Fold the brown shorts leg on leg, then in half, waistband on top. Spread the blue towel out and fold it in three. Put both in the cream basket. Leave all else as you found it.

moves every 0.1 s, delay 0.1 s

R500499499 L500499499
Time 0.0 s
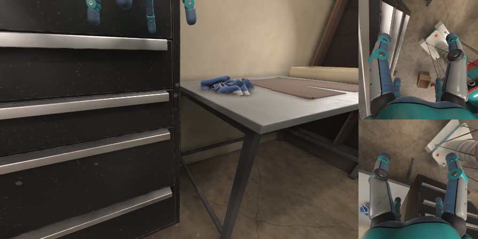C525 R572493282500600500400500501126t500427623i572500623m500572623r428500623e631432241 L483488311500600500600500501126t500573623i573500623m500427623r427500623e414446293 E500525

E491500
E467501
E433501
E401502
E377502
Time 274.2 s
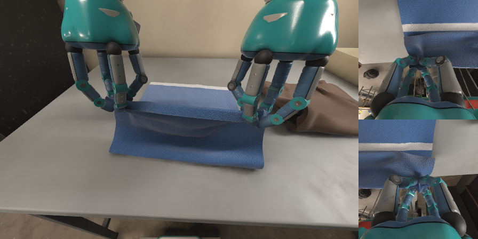C543 R525534284497597477561483422009t500488618i510500622m500511623r491500623e577432290 L473533292497597477579517559009t500512619i510500623m500490622r492500623e406464295 E500543

R499486480513500498500e471463478 L497485481513500498500
R499486481512500498500 L498485482513500498500
R499494484511500498500 L498493484511500499500
R499503487510500498500 L498502485509500499500
R500507488510500498500e445486474 L498506486509500499500
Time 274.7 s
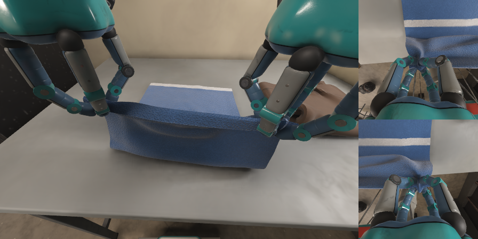C543 R524530276500600499561500421009t500488618i510500623m500511623r491500623e559412278 L472528283500600500579500561009t500512619i510500623m500490622r492500623e403455293 E500543

R500507488509501499500e455494480 L498507487509500499500
R500508491e476504494 L499509491
R500509496r535500471 L499511496
R500510499499500500500 L499512499
R500510500499500500500i466500472 L499511499499500500500
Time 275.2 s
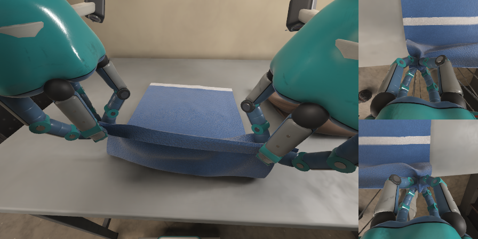C543 R524535271501600509561506421009t500488618i510500623m500511623r491500623e541411271 L471533279501600510579493561009t500512619i510500623m500490622r492500623e405457294 E500543

R500506499 L499506499
hold
hold
hold
hold
hold
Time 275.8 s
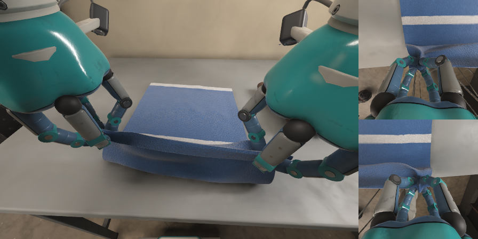C543 R524537271501600508561506421009t500488618i510500623m500511623r491500623e542414274 L471536279501600509579494561009t500512619i510500623m500490622r492500623e405460294 E500543

hold
R501500507496500500500e501500501 L500501506496500501500
R501501513492500501500e510503507 L501502512492500502500
R500502516492500502500 L501502515490500502500
R501502516491500502500 L501502516490500501500
R502502515491500501500 L501503515491500501500
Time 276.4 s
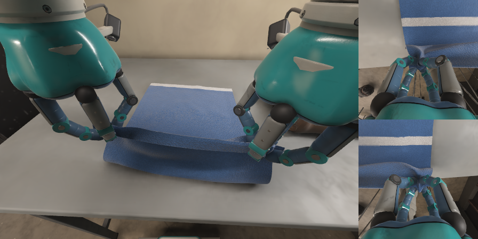C543 R524539275500600499561499421009t500488618i510500623m500511623r491500623e547416278 L472537282499600499579501561009t500512619i510500623m500490622r492500623e405461294 E500543

R503502515491501501500 L501503514491500501500
R502502514491500501500 L501502513491500501500
R502502514491500501500 L501502514491500502500
R502504513491500502500 L501504514491500502500
R502506512490500502500 L501506512491500501500
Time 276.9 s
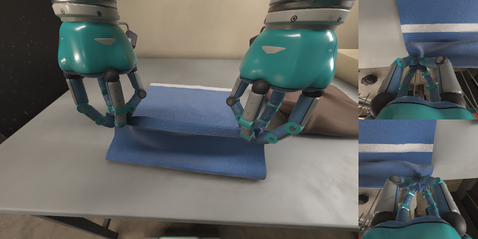C543 R525540283498598481561487422009t500488618i510500623m500511623r491500623e570430290 L472539290497598481579514560009t500512619i510500623m500490622r492500623e405465295 E500543

R502507511490500501500 L501507511491500501500
R501507511491500501500 L501507512491500502500r533500471
R501507512491500501500 L501508512491500502500
R501507512490500502500 L501507512491500501500
R501507512490500502500 L501507511490500501500
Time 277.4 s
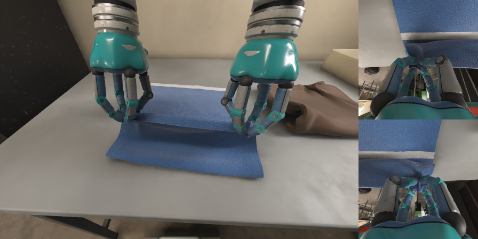C543 R526545290495593464562474426009t500488618i510500623m500511623r491500623e579444295 L473543297495593464579526556009t500512619i510500622m500490623r492500623e410471296 E500543

R502506511492500501500 L501507510491500502500
R501503506495500500500 L500503506495500501500
L499500501
hold
hold
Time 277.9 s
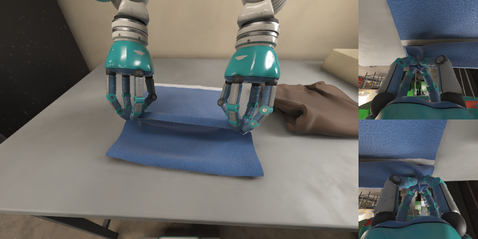C543 R527548294494587452562466430009t500488618i510500623m500511623r491500623e580454297 L473546301494588453578534552008t500512619i510500622m500490623r492500623e415476297 E500543

R501502504498500500500 L500502504498500501500
R501505508495500501500 L501505509495500501500
R501506509494500501500 L501506510494500501500
R502506509495500501500 L501506509495500501500
R501506509495500501500 L501506508495500501500
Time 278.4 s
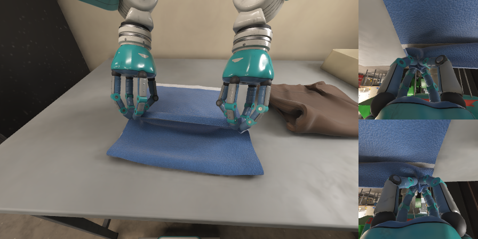C543 R527550297493584447562462432009t500489618i510500623m500511623r491500623e580458297 L474548304493585448578538550008t500512619i510500622m500490623r492500623e418479297 E500543

R501506509494500501500 L501506509494500501500
R502506509494500500500 L501506510494500501500
R501505508495500500500 L501505509495500501500
R501505508495500501500 L501505508495501501500
R501506508495500501500 L501505508495501501500
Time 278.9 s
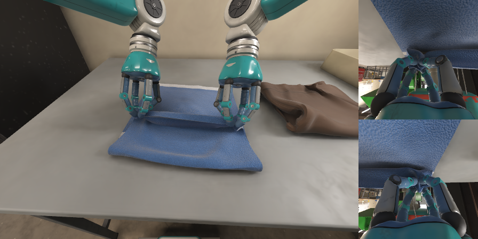C543 R527553302492578438563456436009t500489618i510500623m500511623r491500623e577467298 L474552309492579439577544546008t500512619i509500622m500490623r492500623e428485296 E500543

R501503505 L501503505
R500500501499500500500
R500498499 L499498499500500500500
hold
L500499499
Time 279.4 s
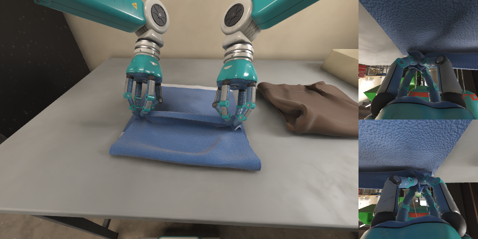C543 R528555304491575434563453438009t500489618i510500623m500511623r491500623e575472299 L475554312491576435577547543008t500512619i509500622m500490623r492500623e434488296 E500543

L500499498499500500500
R500495497496500501500 L499495497496500501500
R501492494491500501500 L500492495492500501500
R501492493489500501500 L500491494489500501500
R500492494489500502500r535500470 L499492493489500502500
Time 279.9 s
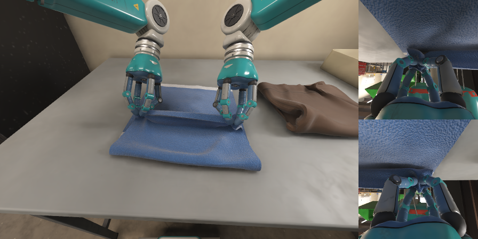C543 R528554303491570430563450441009t500489618i510500622m500511623r491500623e575474299 L475552310490571430577550540008t500512619i509500622m500490623r492500623e436489295 E500543

R500491494489500502500m500465471 L498491493489500502500
R501492493490500501500 L498492493489500502500e520501495
R500493495493500501500 L499494493492500502500e519496498
R500495496495500501500t500513492 L499495496495500501500e516494498
R500496497496500500500 L498496497496500500500e515494498
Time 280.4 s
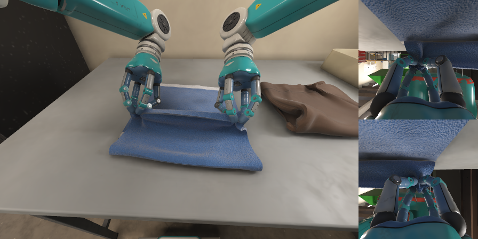C543 R528549300489556418565442451009t500489618i510500622m500511623r491500623e573479298 L474548307488556418575559530008t500511619i509500622m500490623r492500623e445490293 E500543

R501497497496500500500 L499496496496501501500e514497496
R501497497496500501500 L499496495496500501500e514496497
R501497497497500501500 L498496498e511495497
Le506497498
hold
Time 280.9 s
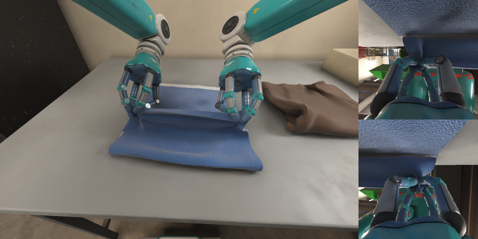C543 R528548298488550414566439455008t500489618i510500622m500511623r491500623e572480298 L474546305488550414575561525008t500511619i509500622m500490623r492500623e453487292 E500543

R501498500
hold
Rt500512493i469500475m500467473r533500473 Lt500487492i471500476m500530475r531500474
R501499500501500499500t500500499i485500489m500484488r516500488 L499499501501500500500t500499498i487500489m500514488r514500488
R501500502504500499500t500483504i512500500m500511499r487500499 L500500503503500500500t500516504i513500500m500488499r486500499
R501502506507499499500t500475505i526500501m500525500r473500500 L500502506506500500500t500524504i526500501m500474500r472500500
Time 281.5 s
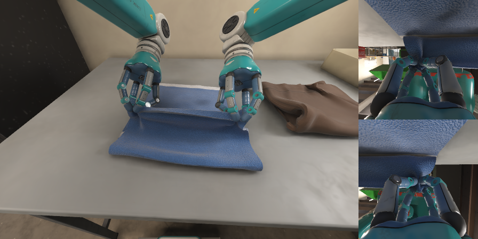C543 R528548299488550414565439455009t500488618i510500622m500511624r491500623e572480298 L474546306488551415575561526009t500512618i510500622m500490623r492500623e454487292 E500543

R502503509509500499500t500475504i528500501m500528500r470500500 L500503510509500499500t500524504i529500502m500472501r470500501e495493503
R502503512510500499500t500487501m500521500r478500500 L501504513511500498500t500514501i521500501m500479501r478500501e494492503
R502503515512500498500t500496500i509500500m500509500r491500500 L502504514512500498500t500504500i509500500m500492500r491500500e495491503
R501503516513500498500t500501500i502500500m500501500r499500500 L503503515512500499500i501500500r499500500e495491502
R502503516513500498500i499500500 L503503516513500499500t500499500r501500500e495490503
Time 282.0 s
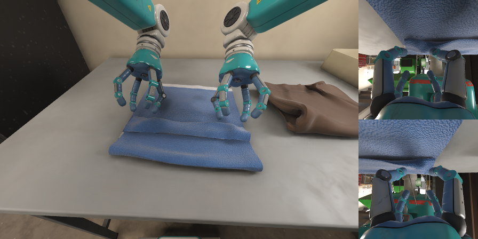C543 R529551305490564424564446446062t500462623i538500623m500538623r462500623e573476298 L475549312489565424576554536062t500538623i538500623m500462623r462500623e452484293 E500543

R502503516513500498500 L502503516513500498500e494487504
R502500517513500499500 L502501516513500498500e493485504
R503499516513500499500 L502500517513500498500e492487503
R503497516513500498500 L503497517513500498500e491485503
R502494516513500498500 L503493516513500498500e489481504
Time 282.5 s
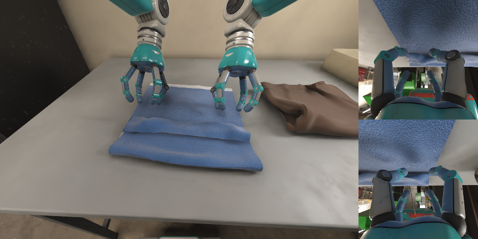C543 R530552315492581442563459434060t500463623i537500623m500537623r463500623e574470299 L476551322492581442578542547061t500537623i537500623m500463623r463500623e449478295 E500543

R501489515513500498500e502478499 L502489515513500498500
R502485514513501498500e502475498 L502485515513500498500
R502481514513500498500 L502481515513500498500
R503477514513500499500 L502477514513500498500
R502479511511500499500 L501479510511500498500
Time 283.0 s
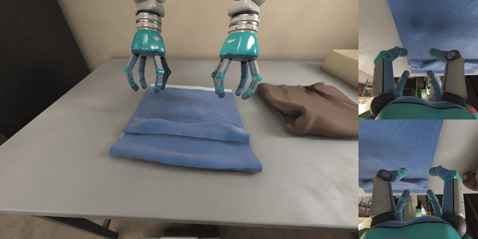C543 R531548324495593464561474425060t500463623i537500623m500537623r463500623e575459298 L477546332495593464579526556061t500537623i537500623m500463623r463500623e444465297 E500543

R501487505506500499500 L501487505506500499500
hold
hold
hold
R496500485499500500500t500493500i506500500m500507500r493500500 L499500483499500500500t500507500i508500500m500493500r493500500
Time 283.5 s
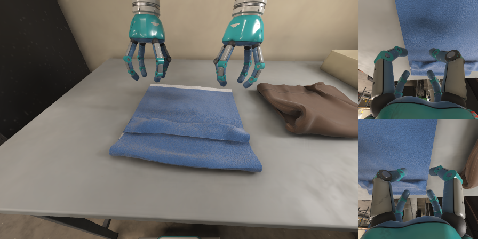C543 R532542328497596473561481423060t500463623i537500623m500537623r463500623e576453297 L478541335496596474579519558061t500537623i537500623m500463623r463500623e441457296 E500543

R493503471497500500500t500490500i510500500m500510500r490500500 L499502468497500500500t500510500i510500500m500491500r490500500
R492503465497500501500i509500500 L498503464497500501500
R492503466497500501500 L499503464497500501500r495500500
R492504467496500500500 L499503464496500500500
R492504467496500500500 L498503464496499500500
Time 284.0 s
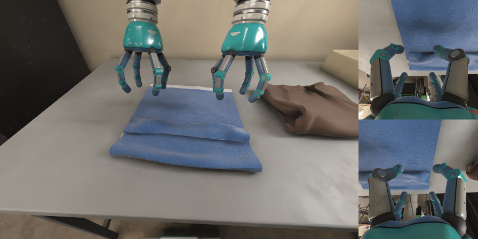C543 R528544314496595469561478424078t500454623i546500623m500546623r454500623e578450296 L477543321495595470579522557079t500546623i546500623m500455623r454500623e437450296 E500543

R492504466497500500500e496495499 L498504464496499500500e499490497
R492503466497500501500e495495499 L499503464497500501500e501489496
R492503466496500501500 L499503464497500501500e500491497
R492504468497500500500 L499503466497500500500
R494508475498500500500 L498508474
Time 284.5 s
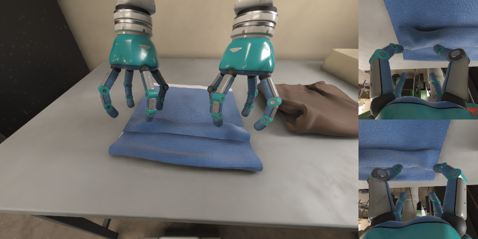C543 R524546296495593463562474426080t500454623i546500623m500546623r454500623e576448296 L477545301495593464579526556080t500547623i546500623m500454623r454500623e436444294 E500543

R497512483 L498511482499500500500
R499514487 L499513486
R499513488 L499513488
R499511492 L499511492
R500509497 L500509497
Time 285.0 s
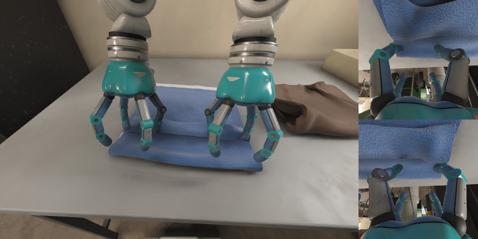C543 R522553286495592461562472426080t500454623i546500623m500546623r454500623e573451297 L476551291495592462579527555080t500547623i546500623m500454623r454500623e437445295 E500543

R500508500 L500508500
R500507502 L500508501
R501504507 L501504507
R502501513 L502500514
R502499517 L502499517
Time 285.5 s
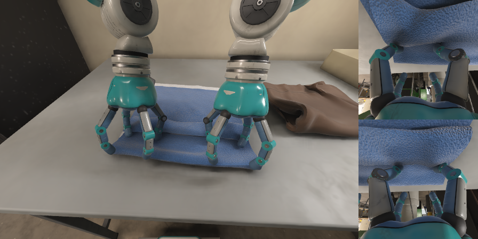C543 R522558287495592461562472426079t500454623i546500623m500546623r454500623e572454298 L476556292495592462579527555080t500547623i546500623m500454623r454500623e438450296 E500543

R502499518 L502500517
R502499517t500499500 L502499517
R502499517i502500500 L502499516t500500501
R502499517 L502500516i501500501
R501499517 L502499517
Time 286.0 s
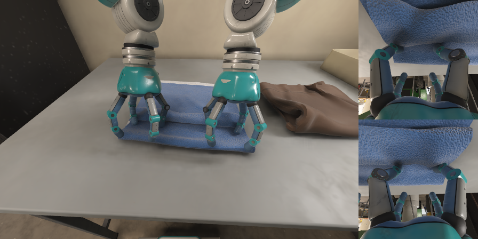C543 R523558297495592461562472426079t500454623i546500623m500546623r454500623e574457298 L477556302495592462579527555079t500547623i546500623m500454623r454500623e438454297 E500543

R502499516i502500500 L502499517
R502499515 L502500515i502500500
R501499509 L501499509
hold
Ri502500500
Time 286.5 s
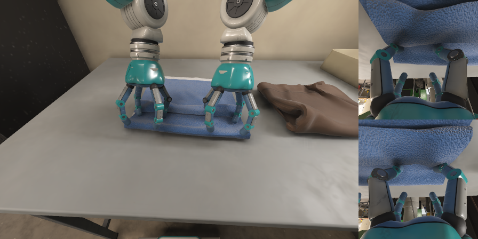C543 R524557305495592461562472426080t500454623i546500623m500546623r454500623e574460298 L478556310495592462579527555079t500546624i546500624m500454623r454500623e438458297 E500543

L500500499
R500499500t500499501 L500499500t500501499
R500494500 L500493499
R500488499i502500501 L500487499
R500484499 L500485499
R500485500501501500500t500501499i499500500 L500485500501499500500i500500499
